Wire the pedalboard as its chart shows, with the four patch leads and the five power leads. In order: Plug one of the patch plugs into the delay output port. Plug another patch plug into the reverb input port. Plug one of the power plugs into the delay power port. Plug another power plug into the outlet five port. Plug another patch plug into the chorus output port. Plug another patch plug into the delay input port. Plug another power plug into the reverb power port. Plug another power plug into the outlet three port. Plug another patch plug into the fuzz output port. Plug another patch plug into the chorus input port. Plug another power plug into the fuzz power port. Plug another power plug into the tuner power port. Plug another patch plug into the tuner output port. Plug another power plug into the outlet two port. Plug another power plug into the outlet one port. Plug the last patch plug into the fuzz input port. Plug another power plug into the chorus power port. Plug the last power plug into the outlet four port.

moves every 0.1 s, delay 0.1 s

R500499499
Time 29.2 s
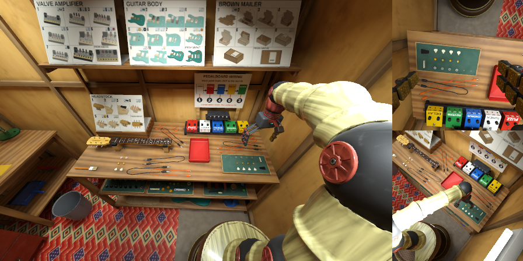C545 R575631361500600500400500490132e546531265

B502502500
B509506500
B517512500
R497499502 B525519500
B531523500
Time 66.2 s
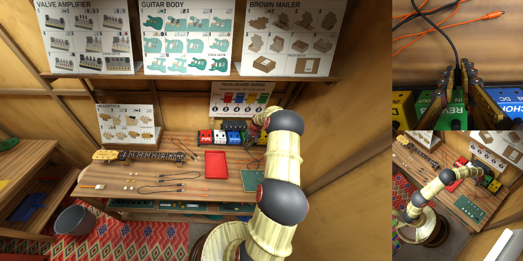C545 R595707410500600501400500503012e568575328

R500498511
R500498512501500499500
R500498511
R500498513
R500498515
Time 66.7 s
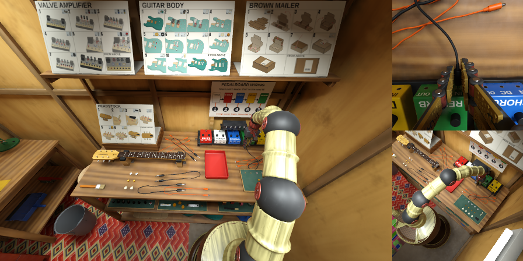C545 R595707415500600500400500502012e568578332

R500498513
R500498510
R500498509
R500498504
R500498499
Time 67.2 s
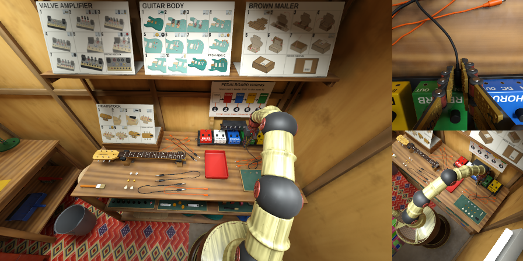C545 R595707418500600499400500502012e568580335

R500498498
hold
hold
R499497499501500500510
R499497499501500500508
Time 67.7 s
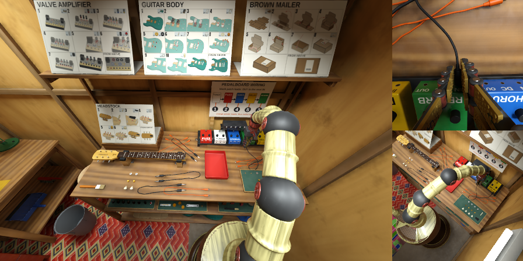C545 R595707416500600501400500502012e568578332

hold
hold
hold
hold
hold
hold
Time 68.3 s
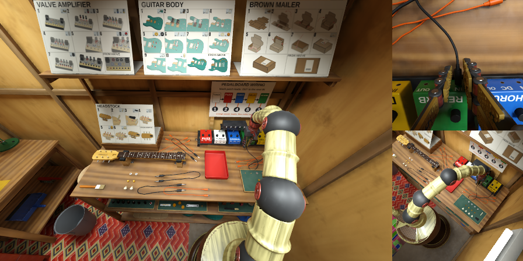C545 R595707416500600502400500502020e568578331

hold
R499483497
R499468495500498500500
R497461490500487500500
R493467484499474500500
R489479481499465500500
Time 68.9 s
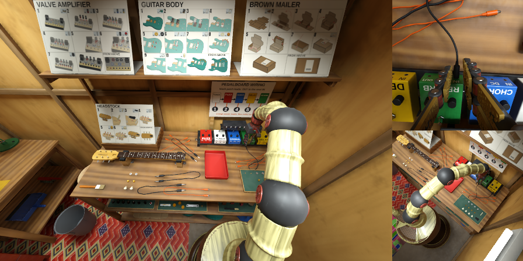C545 R594695413500600502401500489020e567571327

R486492480499461500500
R485499481500460500500
R486501482500461500500
R486502481499461499500
R486503481499460499500
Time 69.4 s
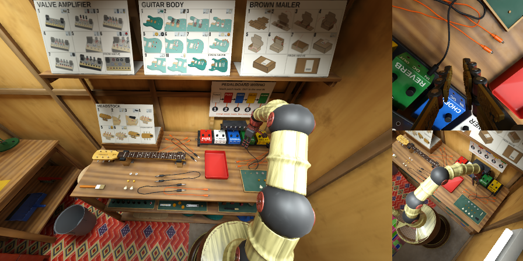C545 R588692404499600501428500430020e563563319

R485503482500460500500
R484504482500461500500
R483505480500462500500
R483506479499464500500
R486505482499473500500
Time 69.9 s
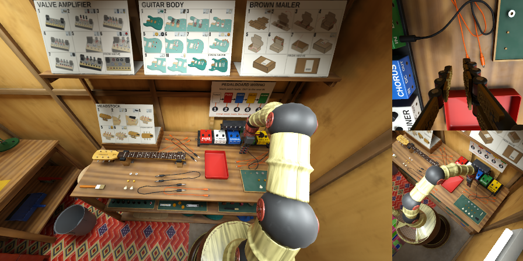C545 R579696393500600501502501400020e559559315

R489504486500484500500
R492502490500493500500
R494500493
R497499496
hold
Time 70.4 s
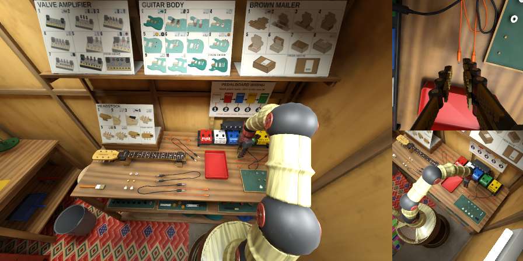C545 R574698388500600500524500403020e556557312

hold
hold
hold
R505513499500502500505
R511528500500504500500
R511536500500505500500
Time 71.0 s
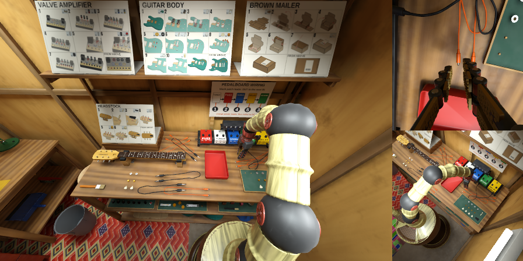C545 R576702388500600500521500402020e557558314

R508534501501504500500
R504528499
R501519498
R499512498
R499507499
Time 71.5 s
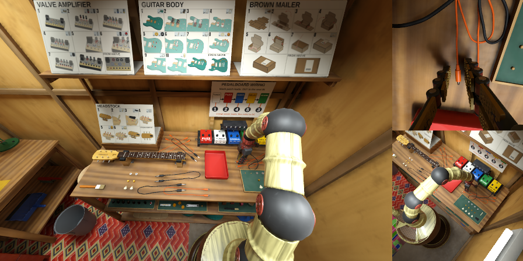C545 R579718388500600500517500401025e561568321

R499503499
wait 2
R499501499500500500490
R499501499500500500490
R499501499500500500490
hold
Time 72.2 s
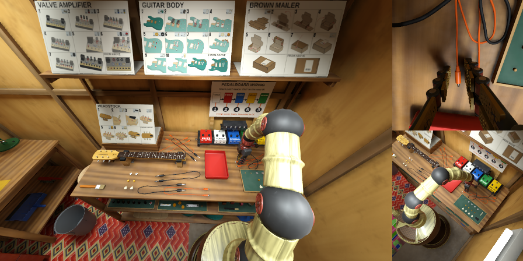C545 R579720388500600500517500401025e561569323

hold
R500500498500500500480
R500500498
hold
hold
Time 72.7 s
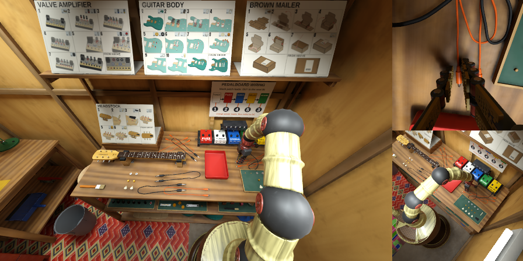C545 R579720388500600500517500401015e561569323

hold
hold
hold
hold
hold
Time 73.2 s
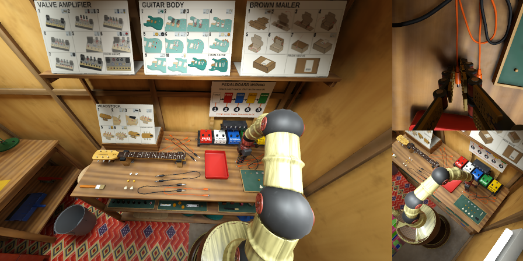C545 R579720388500600500517500401010e561570323

hold
hold
R499484498500501500500
R498467499500504500500
R497450501500511499500
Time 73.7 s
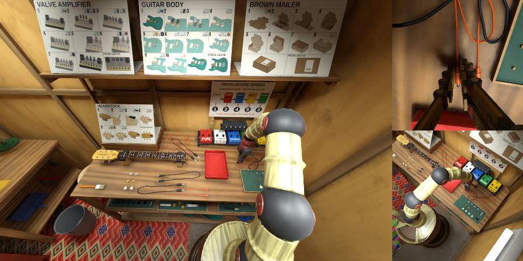C545 R578716388500600500516500401009e561568321

R496441501500518499500
R497438502500522500500
R502440503499522500500
R519448504499519500500
R536459505499515500500
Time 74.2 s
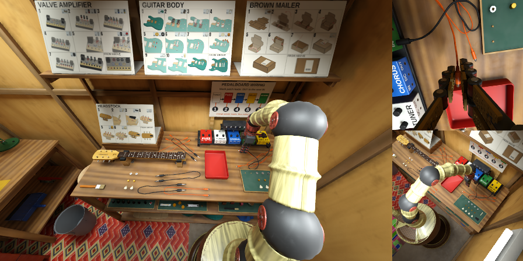C545 R579685390501600501481501402009e557554309

R550478505499512500500
R557496507499510499500
R556512509500514499500
R550521511500520499500
R538523510500529498500
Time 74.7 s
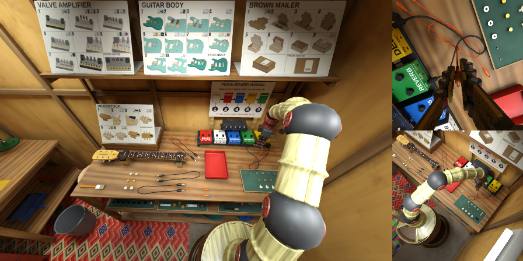C545 R606682394500600499456499410009e567556310

R527522509500536498500
R521520509501540498500
R521520510501541499500
R521520512500540499500
R521520513500538499500
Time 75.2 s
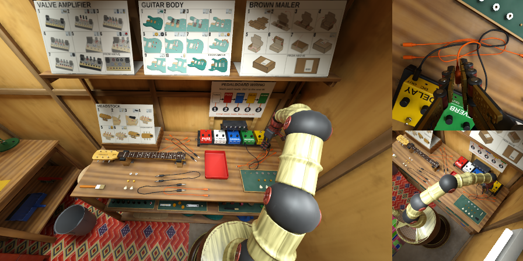C545 R620693399501600498412500453009e578569320

R519517513501531499500
R515514512501523500500
R510509509501513500500
R507506506501505499500
R504502503
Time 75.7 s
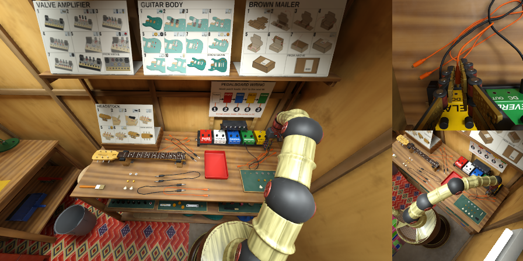C545 R630703406499600497400499503009e584581327

R502501502
hold
R500499499500500500500
hold
hold
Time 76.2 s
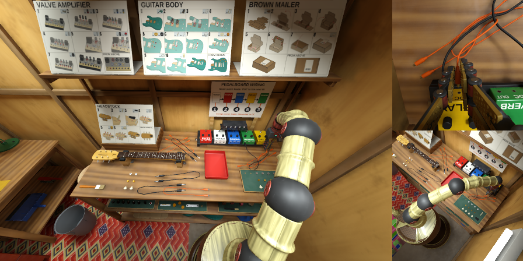C545 R631704407500600498400500504009e585583328

hold
hold
R498502503
R498506506501499500500
R499506508
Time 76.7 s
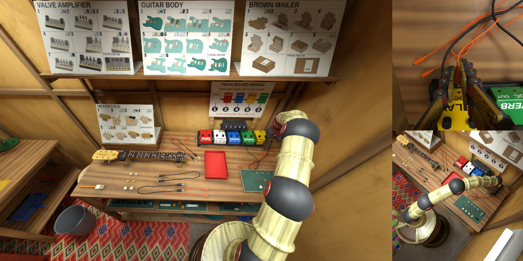C545 R631705409500600498400500504009e586584329

R499501508
R499498507
R499498505
R499498504
R499498503
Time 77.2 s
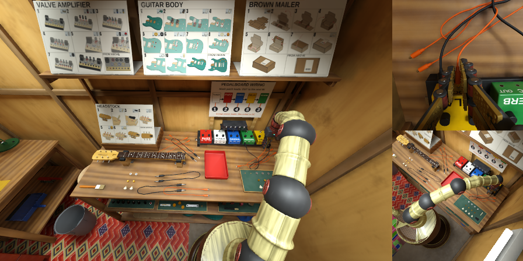C545 R631707412500600498400500503009e586588331

R500498503
hold
hold
hold
R499498504
R499498507
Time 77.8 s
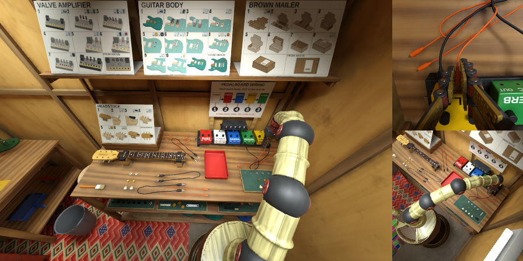C545 R631707414500600498400500503009e586589332

R500498509
R500498511
hold
hold
R500497502
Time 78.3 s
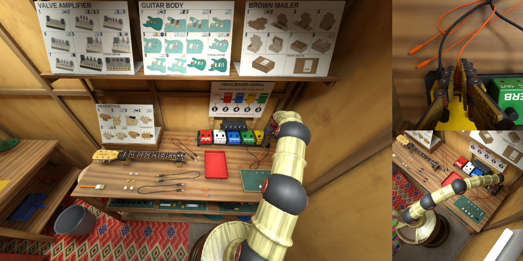C545 R631707416499600496400499503009e587592335

R500497498
hold
R499497498
hold
hold
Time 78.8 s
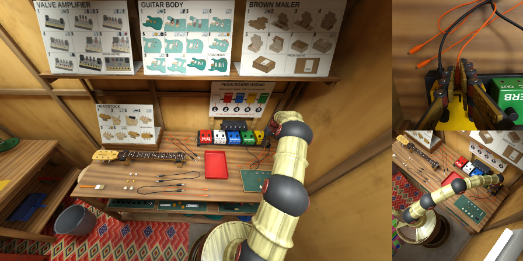C545 R631707415500600498400500503009e586590333

R499497498501500500510
R499497498501500500508
hold
hold
hold
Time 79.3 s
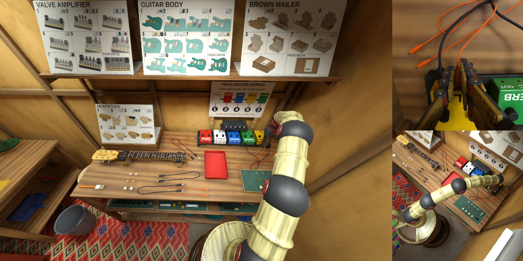C545 R631707415500600499400500503010e586589332

hold
R499498499
hold
hold
hold
R499483497
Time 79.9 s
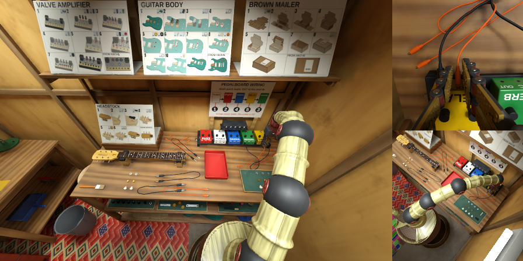C545 R631707415500600499400500503017e586589332

R498467494500499500500
R490457487500490500500
R479460478500479500500
R468471474500470500500
R460485472499464500500
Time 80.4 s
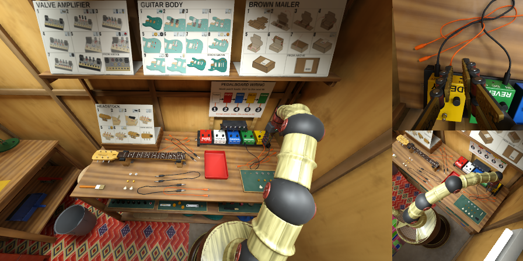C545 R625690408500600500402500481017e581576325

R458496474499461500500
R460498477500460500500
R463500477500460501500
R464501477499461501500
R463503477499461500500
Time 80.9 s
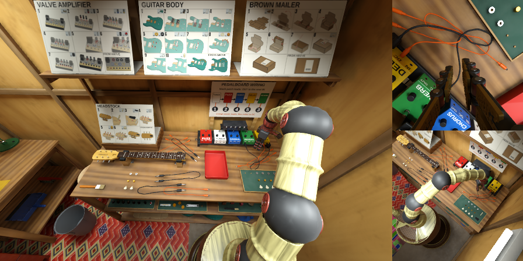C545 R606688397501600500435501424017e570561315

R461504477500460500500
R458507475500460501500
R458510474499463501500
R462512477499470501500
R468512481500478501500
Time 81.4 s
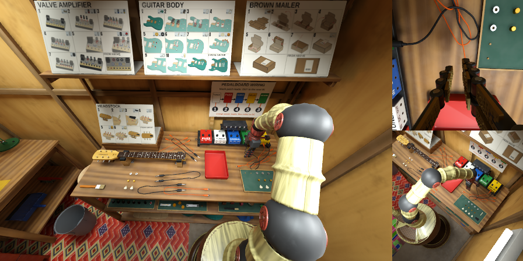C545 R582693384501600500509500400017e560555308

R477509486500488501500
R485506490
R491503494
R494501496500500500500
R497500497
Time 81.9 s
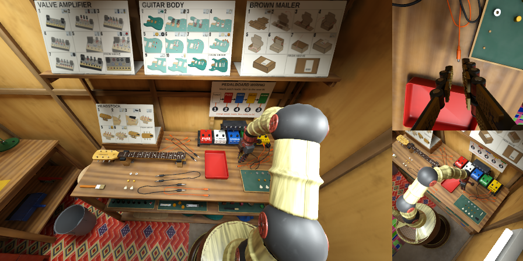C545 R573698378500600500524500403017e555553306

hold
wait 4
R500499499
hold
hold
hold
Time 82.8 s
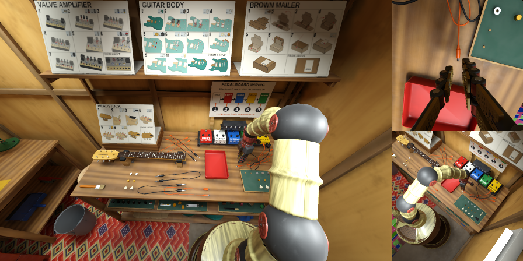C545 R572698378500600500524500403017e555553306

R507512501500502500500
R514526503500505500500
R515536502500505500500
R511536502500504500500
R506529500
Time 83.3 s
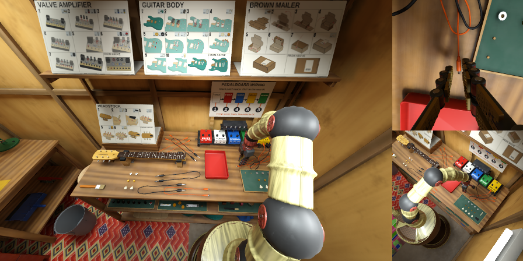C545 R577711379500600499518499402017e558560312

R501519499
R499512498
R499508499
R500503500501500500500
hold
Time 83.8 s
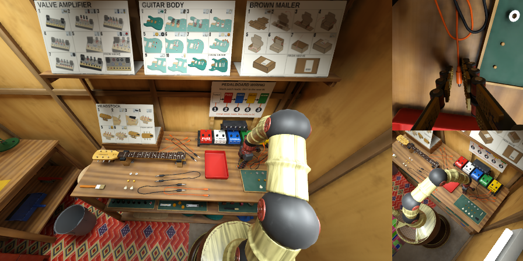C545 R579720379500600500517500401017e561566318

hold
R500501499500500500492
R500501499500500500491
R500501499500500500491
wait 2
R500501499501500500492
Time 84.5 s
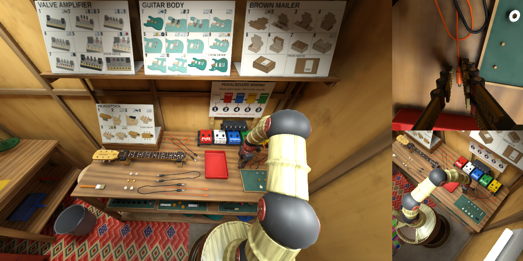C545 R579720380500600500517500401013e561566318

R499500498500500500489
hold
hold
hold
hold
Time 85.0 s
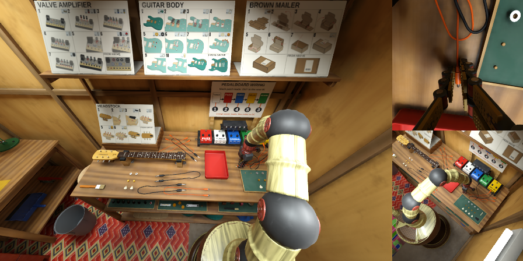C545 R579720379500600500517500401009e561566318

hold
R498483501500502500500
R496466504500507500500
R493453510500522499500
R492451514500535500500
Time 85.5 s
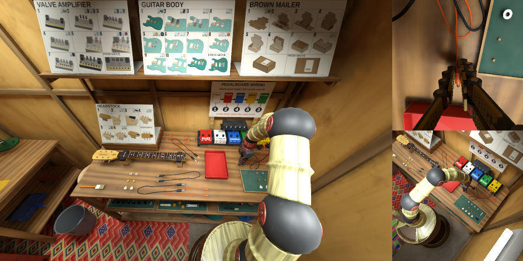C545 R577711381500600500508500400009e559562314

R503452522500541500500
R516455527499542500500
R530460530499540500500
R539462533500538499500
R541465535500538499500
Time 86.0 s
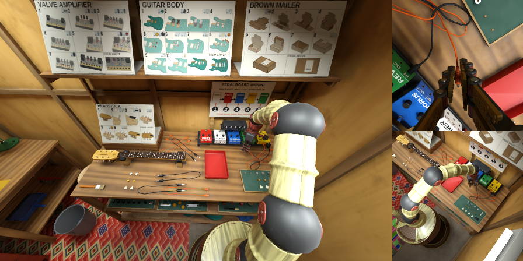C545 R586687395501600499437500422009e560557312

R535469539499539499500
R514483544499540499500
R493498547500539499500
R485508541501532499500
R488509531501524499500
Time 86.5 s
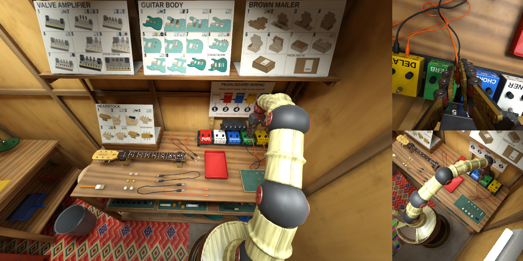C545 R594678418500600497401500484009e565567324

R495507520501514500500
R498504513501506500500
R498502507
R498501505
hold
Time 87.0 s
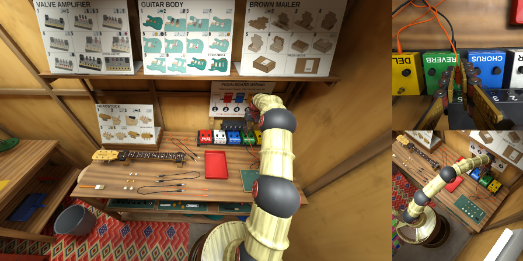C545 R592682427500600497400500503009e565576333

hold
hold
hold
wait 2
R498498499
hold
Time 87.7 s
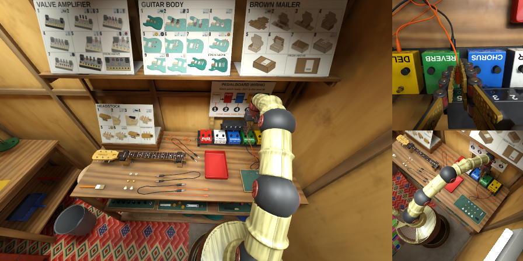C545 R593682428500600497400500502009e565577333

R498498498
hold
hold
R499503502501501500500
R499507505502502500500
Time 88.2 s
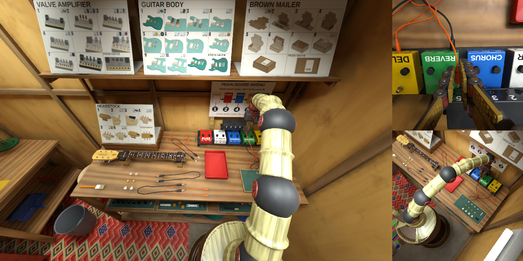C545 R592683428500600497400500502009e565577333

R499506507
R499501508
R499498507501500500500
R499498505
R499498504
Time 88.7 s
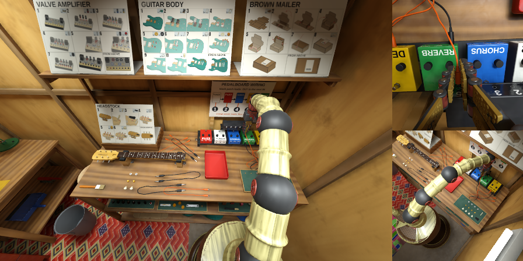C545 R592685432500600499400500504009e565580336

R499498503
hold
hold
hold
R500498503
R500498506
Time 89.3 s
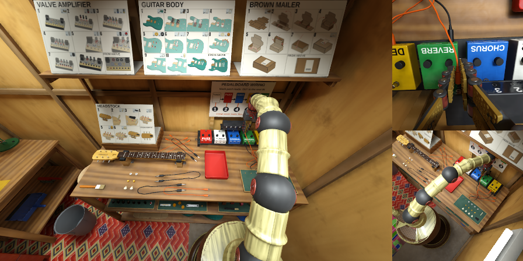C545 R592685434500600499400500504009e566582337

R500498509
R500498511
hold
hold
R499497501
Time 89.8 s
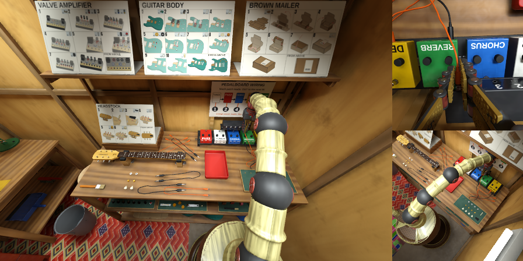C545 R592685437500600497400500504009e566586341

R499497498
R499497497
R499497497
hold
hold
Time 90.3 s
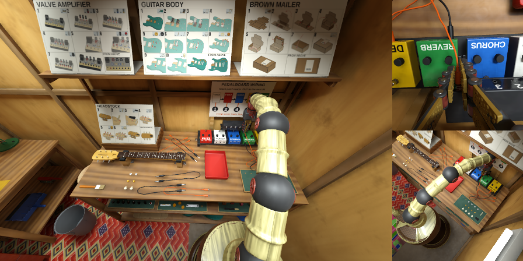C545 R592686435500600499400500504009e565583338

hold
R499497497500500500510
R499497497500500500508
hold
hold
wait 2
